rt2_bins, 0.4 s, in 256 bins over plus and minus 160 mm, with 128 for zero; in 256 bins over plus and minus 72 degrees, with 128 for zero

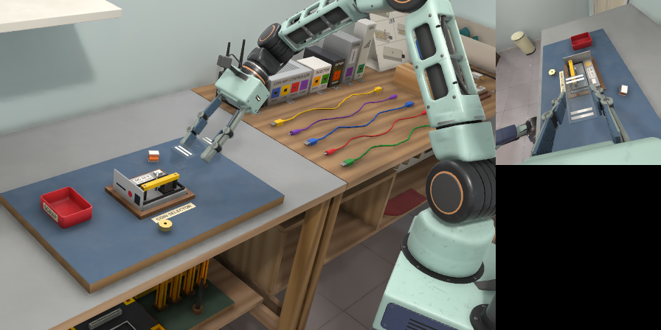R 563 -58 121, 24 65 -72, 94 -35 0, 52. Camera 83 977 757, 29 -81 -50, -90 -41 15

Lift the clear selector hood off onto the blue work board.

0 117 102 92 128 128 128 167
